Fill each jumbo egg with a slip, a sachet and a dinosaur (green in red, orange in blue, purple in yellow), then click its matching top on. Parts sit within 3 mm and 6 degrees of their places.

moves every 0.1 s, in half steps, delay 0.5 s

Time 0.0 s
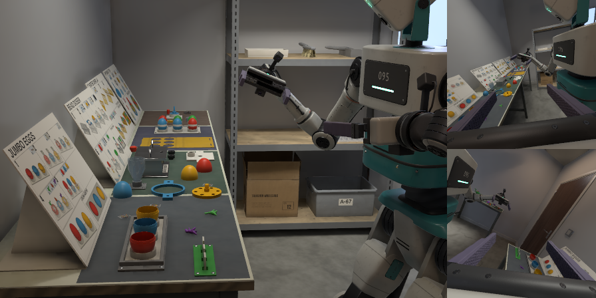C514 R531554630494507400407462503128e590601697 L572556517469515594595500531128e654585471

hold
B498500495
B494500484
B488500469
R502500504 B482501454
L499500503 B477501442
B475501435
B474502432
R500500500 B474502432
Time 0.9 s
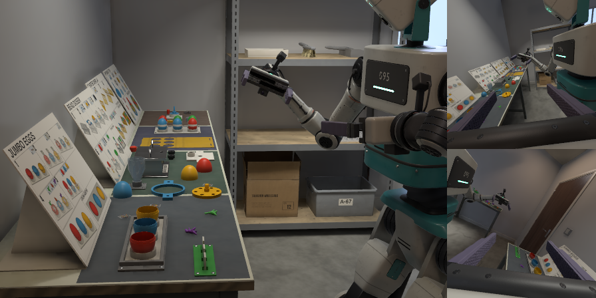C514 R534555634490507401407463506128e594601698 L570556519472515595596500528128e653585471

B475502436
B479501444
B483501456
L499500498 B489500470
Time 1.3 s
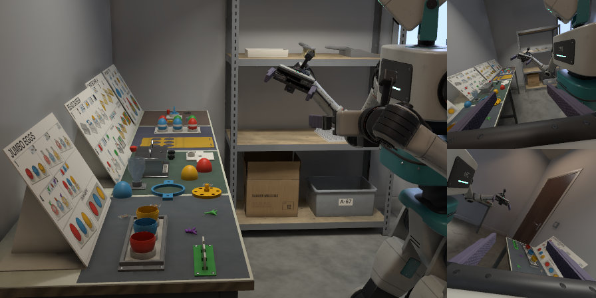C514 R553555655472507404410463523128e621601706 L568556536490515598600500510128e641585472

B495500486
R496500497 L499500498 B502500494
B512500490
B522500479
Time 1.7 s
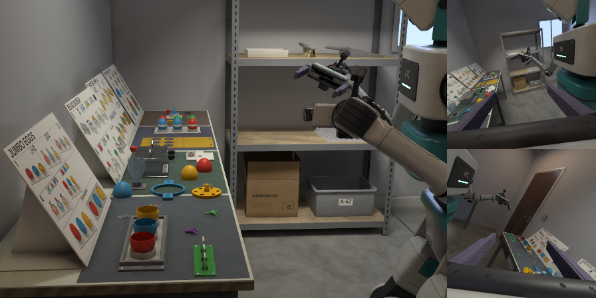C514 R576554672455507411416462540128e653601709 L568556552509515598600500491128e627585476

R497502504 B532499468
B540498459
B548498452
B555497445
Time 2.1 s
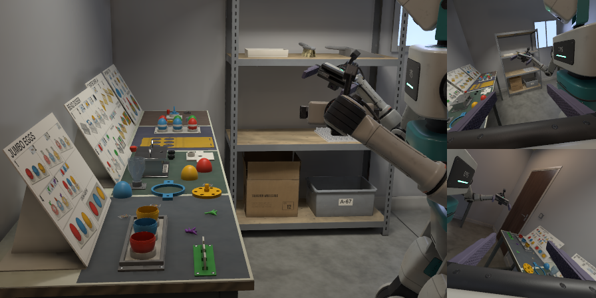C514 R580554675451507413418462543128e663601709 L567556556513515598599501487128e623585478

L496502502 B560497440
R499502503 B563496436
L501500502 B565496434
B566496433
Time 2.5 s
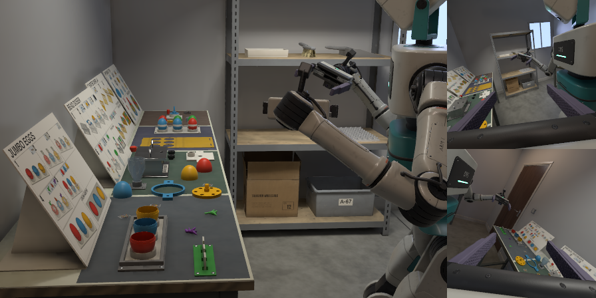C514 R574554687442507419423462552128e660601712 L548556569523515596597500476128e599585485

B565496434
B562496437
B558497442
B553497447
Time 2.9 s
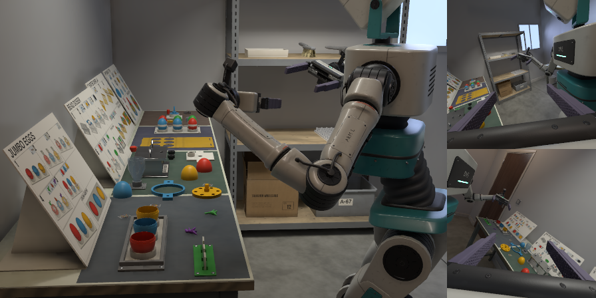C514 R566554709428507431434462565128e655601717 L519556599541515590591500458128e554585505

B546498454
B538499462
B528499471
B519499481
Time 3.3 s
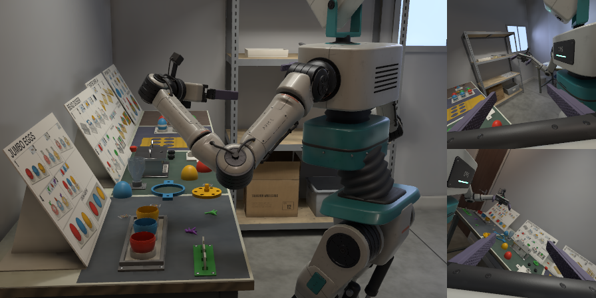C514 R563555734415507447449463577128e652601724 L494556635559515580581500441128e510585537

R501498497 L501498497 B509500491
B502500500
B499500508
L501500497 B499500516
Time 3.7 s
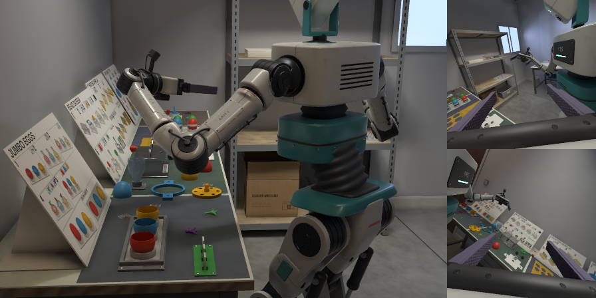C514 R563555751409507459459463583128e650601729 L482556662569515571572500430128e482585565

B500500524
R497500499 B501500531
B501500537
B500500544
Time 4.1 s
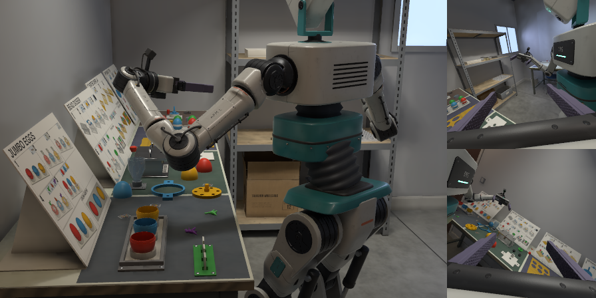C514 R563554753408507461461462584128e649601731 L480556666570515570571500429128e476585572

B500500550
R499500498 B500500556
L499500498 B500500561
B500500566
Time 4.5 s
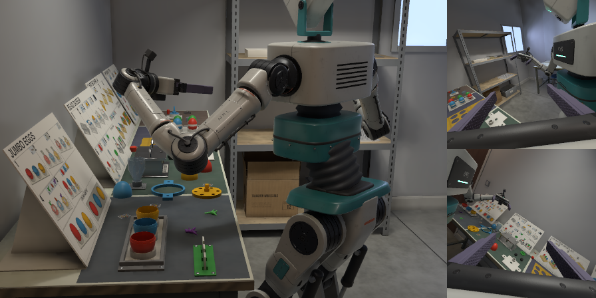C514 R554554752412507453454463581128e643601735 L479556658564515575576500435128e482585564

R500500500 B500500570
B500500574
B500500577
B500500579
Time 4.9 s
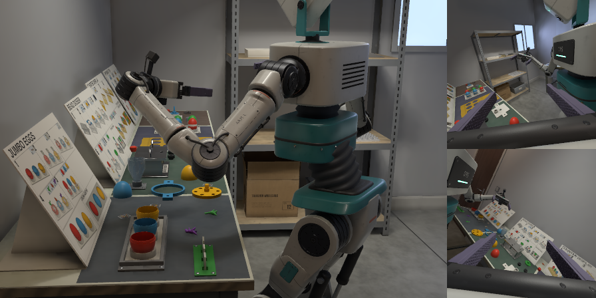C514 R536554745421507440442463572128e628601743 L477556641551515585586500448128e495585550

R500500500500500500500 B500500580
L500500500500500500500 B500500581
B500500582
B500500581
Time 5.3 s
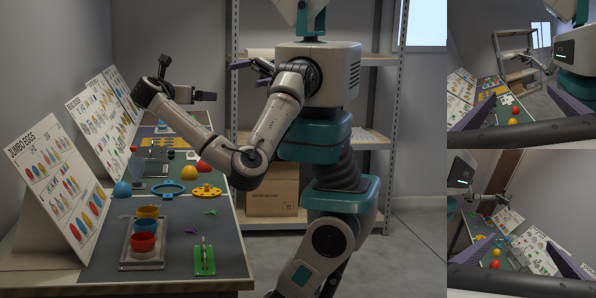C514 R514555733436507424427463558128e605601751 L480556618531515594595500469128e516585534

B500500580
B500500578
B500500576
B500500572
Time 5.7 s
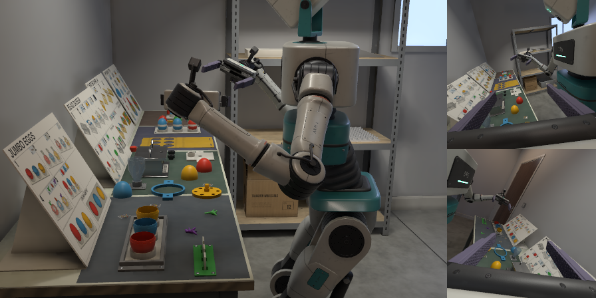C514 R494555713457507410415463537128e577601753 L489556593506515599600500494128e545585521

B500500569
L501500502 B500500564
B500500559
B500500554
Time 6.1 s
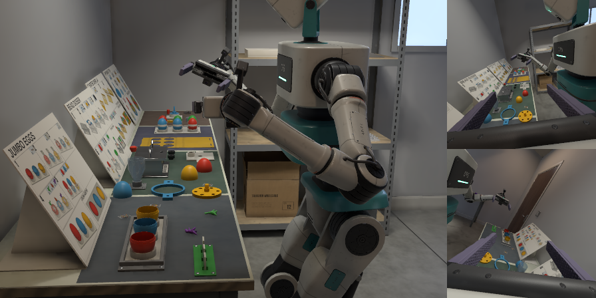C514 R479555690481507402409463516128e550601749 L504556572482515597598500518128e576585516

B500500548
B500500542
R501500502 L498500501 B500500535
B500500528
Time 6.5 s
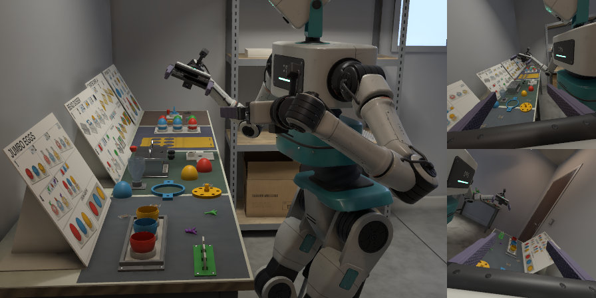C514 R471555667501507400407463496128e528601740 L520556557462515591592500538128e603585517

B500500521
B500500513
R499500503 L498500501 B500500506
hold
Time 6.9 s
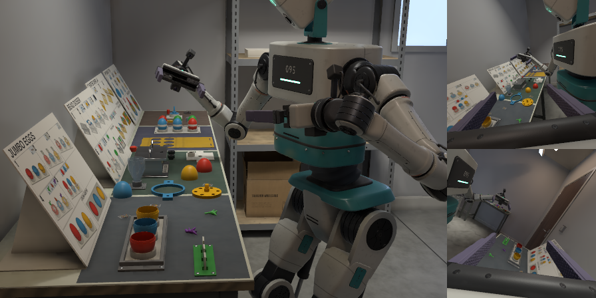C514 R469554653514507401409463484128e513601730 L531556550451515586587500550128e622585522

hold
hold
hold
R494510474503500492460
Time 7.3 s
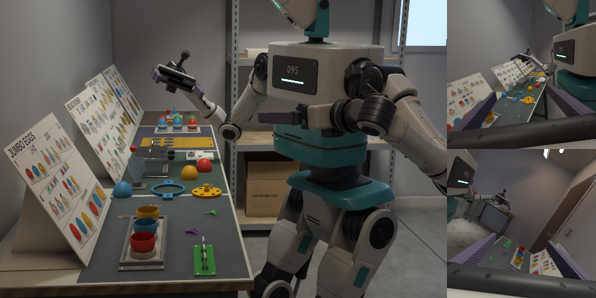C514 R468554645521507402410463478128e508601725 L538556547445515582583500556128e630585525

R487520444507502483460
R482526421512504476460
R480532407515504472460
R481538402515504472460
R487540399516506474460
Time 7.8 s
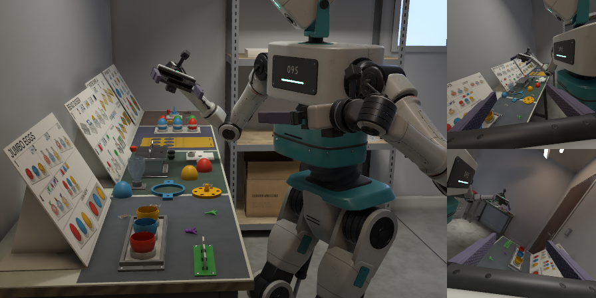C514 R468554645521507402410463478128e507601725 L538556547445515582583500556128e630585525

R496540399515506477460
R500540399516506478468e469502453
R507542400518506482500e470502446
R513544402519506484500e473502447
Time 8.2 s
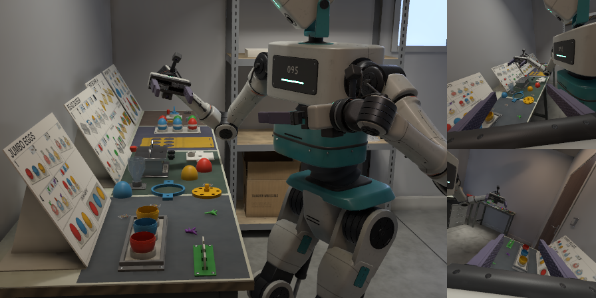C514 R465560629521511403405480477088e502599723 L538556547445515582583500556128e630585525

R518546403518508486500e478502444
R524548405518508491500e483504439
R529548407518506495500
R534550409517506498500
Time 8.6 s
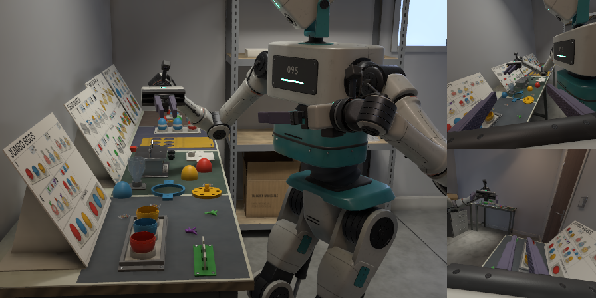C514 R463569607521519404402501479022e494598715 L538556547445515582583500556128e630585525

R540552415516506501500
R544556419517506503500
R546560423515506508500
R551564427513504512500
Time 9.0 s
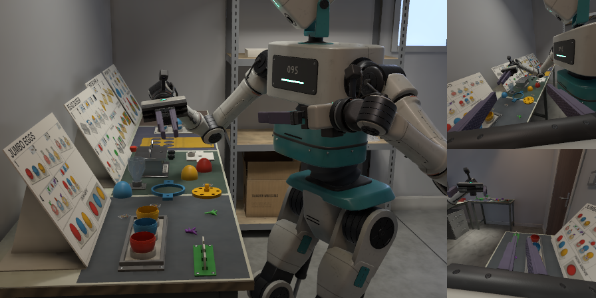C514 R467579585520530407402514484022e489599702 L538556547445515582583500556128e630585525

R552568435513502516500e528518445
R551568445512500519500
R543558460508500516500
R529540474505500511500
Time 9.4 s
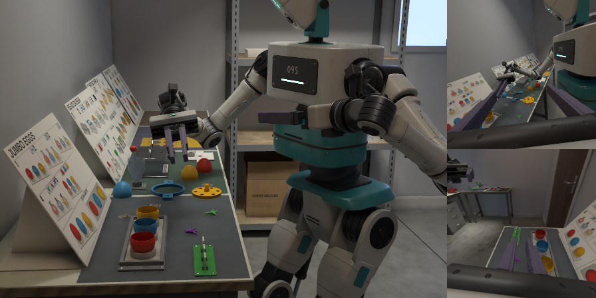C514 R476591566516542411402516489022e487600688 L538556547445515582583500556128e630585525

R514522488503500505500
R504506495
hold
hold
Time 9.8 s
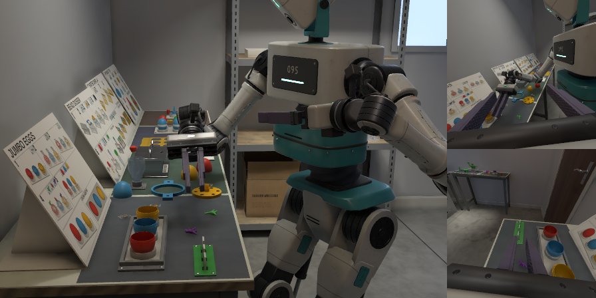C514 R487606551510552415400505492022e492603676 L538556547445515582583500556128e630585525

R501512479
R502526456
R503534445
R501536441
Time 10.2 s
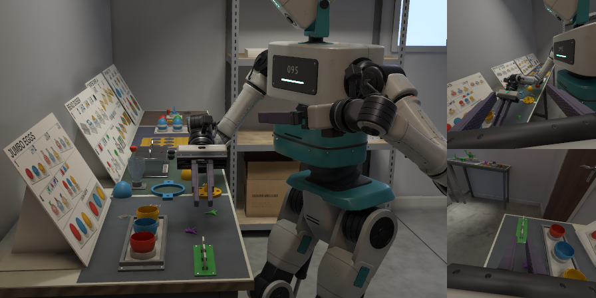C514 R491612548507554416400500492022e495604673 L538556547445515582583500556128e630585525

R502536443
R503530449
R503524458
R502518468
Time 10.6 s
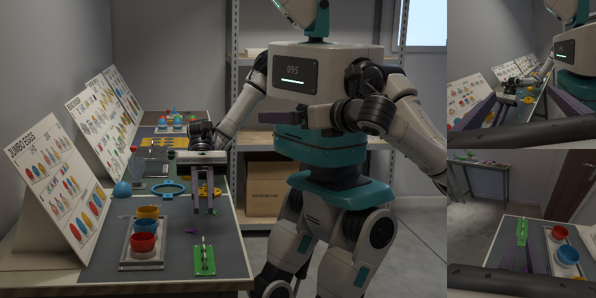C514 R491615541507555416400500491022e496604669 L538556547445515582583500556128e630585525

R500510482
hold
hold
R501500502500500500478
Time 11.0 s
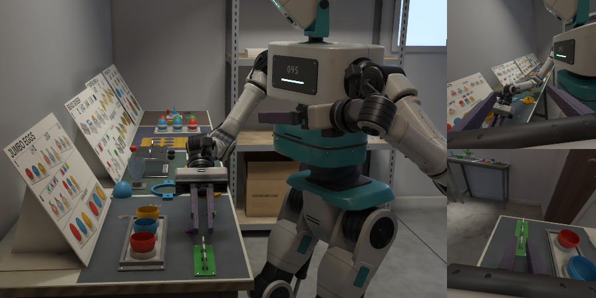C514 R492623529508555417400500491022e499602659 L538556547445515582583500556128e630585525

hold
hold
hold
hold
hold
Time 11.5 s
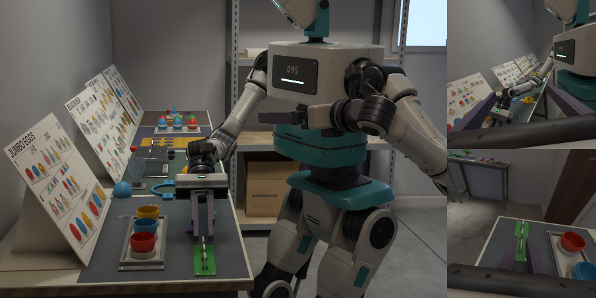C514 R492625526507554416400500491022e500601655 L538556547445515582583500556128e630585525

R500498500
R500482500
R500464500
R500450500
R500442500
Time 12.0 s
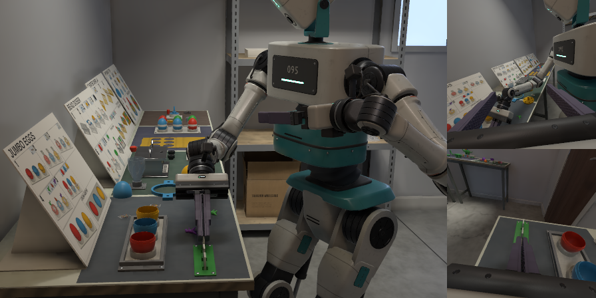C514 R492625526507554416400500491003e500601656 L538556547445515582583500556128e630585525

R499448498
R500462500
R500480500
R500494500
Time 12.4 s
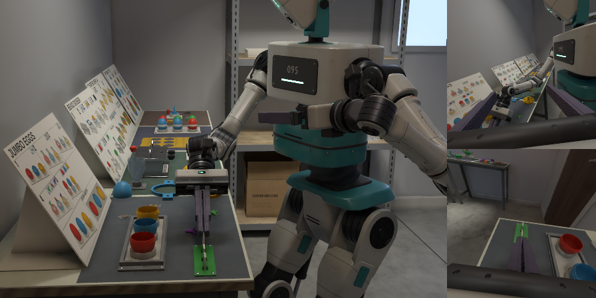C514 R492622526507554416400500491003e499600655 L538556547445515582583500556128e630585525

hold
hold
R481500516500504496500
R457498535502506490500e490508525
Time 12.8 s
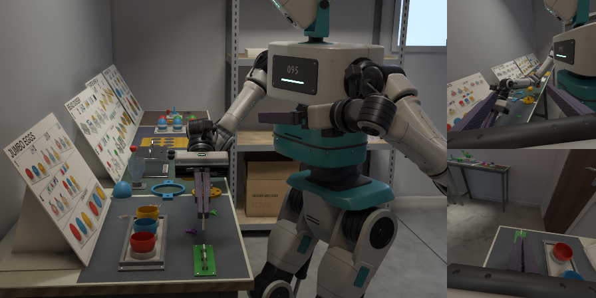C514 R492610526507555416400500491003e496597653 L538556547445515582583500556128e630585525

R440496553503508485500
R429496563504512482500
R424494566504514482500
R424494566504512482500
R424494566503512480500
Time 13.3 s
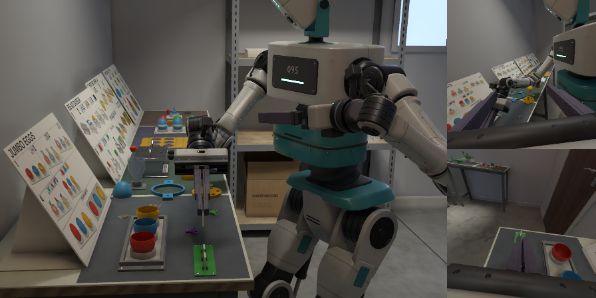C514 R491609528507554416400502493003e496597654 L538556547445515582583500556128e630585525

R424496566503512480500
R434508556503512485500
R448524544504510489500e498504523
R470538524
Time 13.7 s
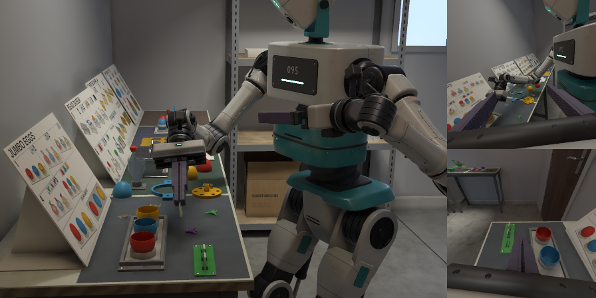C514 R475608541507556417401514502003e491598664 L538556547445515582583500556128e630585525

R490544507501502497500
R498544501
R500538500500500500510
R500524500
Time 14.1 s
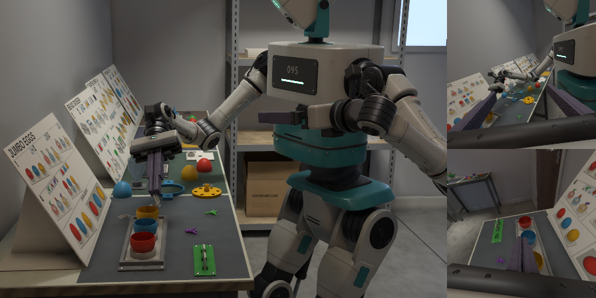C514 R459608555507557418405528511003e486597673 L538556547445515582583500556128e630585525

hold
hold
hold
hold
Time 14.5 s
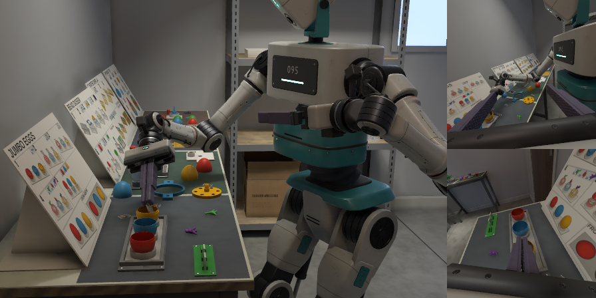C514 R455616558507557418406531513003e488599675 L538556547445515582583500556128e630585525

hold
hold
hold
hold
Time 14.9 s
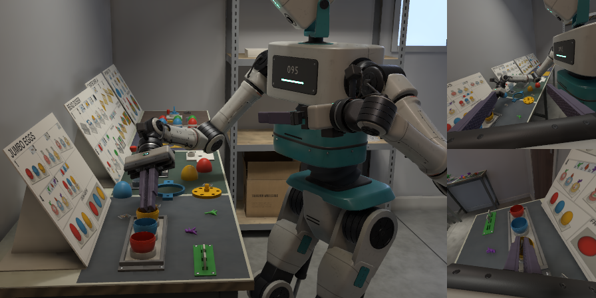C514 R455619558507557418406531513013e489600675 L538556547445515582583500556128e630585525

hold
R500478500
R504458498
R516450492500498504500
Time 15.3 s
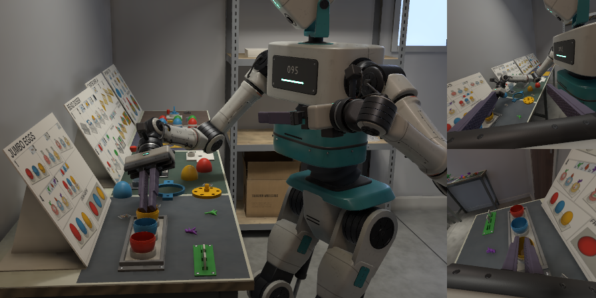C514 R455619558507557418406531513013e489600675 L538556547445515582583500556128e630585525

R533458481497494508509
R557478467496490513500
R576500455496486518500
R585508450495486521500e529518474
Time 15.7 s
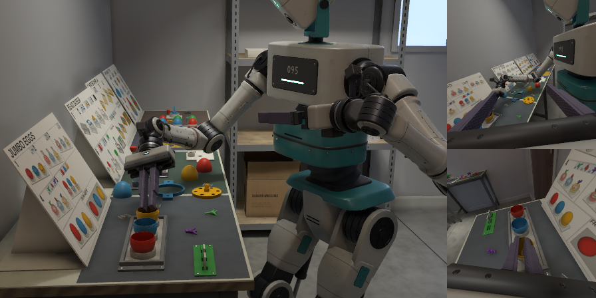C514 R455618558507557418406531513013e488599675 L538556547445515582583500556128e630585525

R583508451494486523500e531518473
R584510453495486521500e529516474
R578508456496486518500
R562506464497490515500
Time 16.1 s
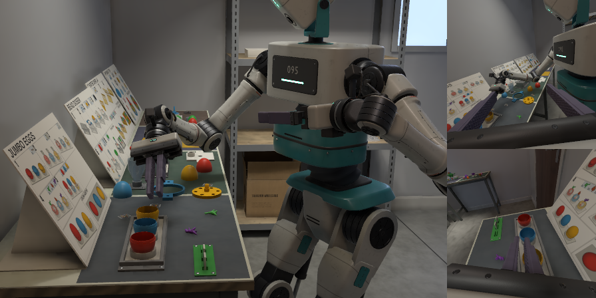C514 R463609554507556418403525509013e488598673 L538556547445515582583500556128e630585525

R542504476496492511500
R521502489
hold
R500500500500500500500
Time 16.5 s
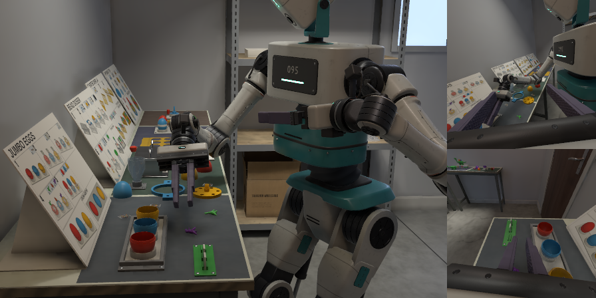C514 R481611543507555416400508498022e494602667 L538556547445515582583500556128e630585525

hold
R500502496
R501514479
R502524461
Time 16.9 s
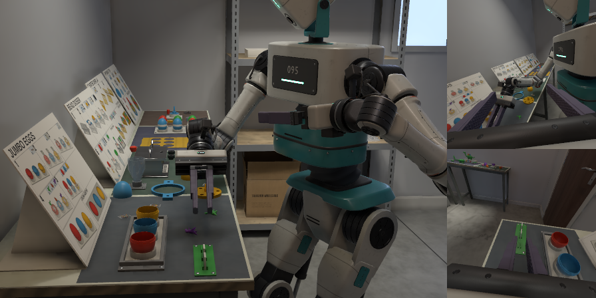C514 R491612537507553416400500491022e497603664 L538556547445515582583500556128e630585525

R504532446
R505536439
R505534444
R504528451
R502522459
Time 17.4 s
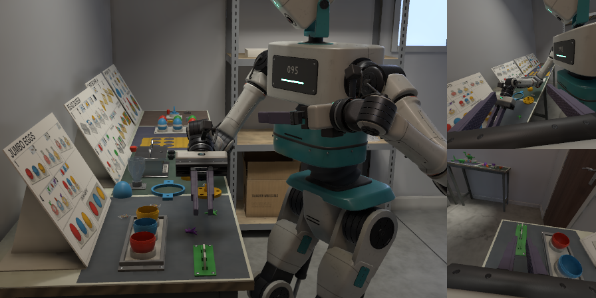C514 R491613535507553416400500491022e497603662 L538556547445515582583500556128e630585525

R502518468
R501510484
hold
R500502500
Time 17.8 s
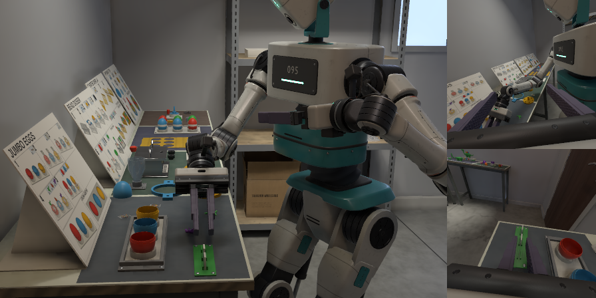C514 R493621523508553416400500491022e500600652 L538556547445515582583500556128e630585525

R500502500500500500478
hold
hold
hold
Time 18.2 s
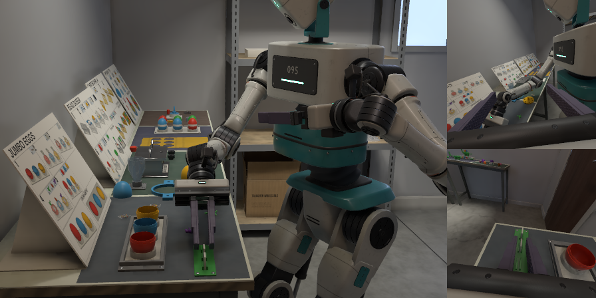C514 R493625516508553416400500491022e502597646 L538556547445515582583500556128e630585525

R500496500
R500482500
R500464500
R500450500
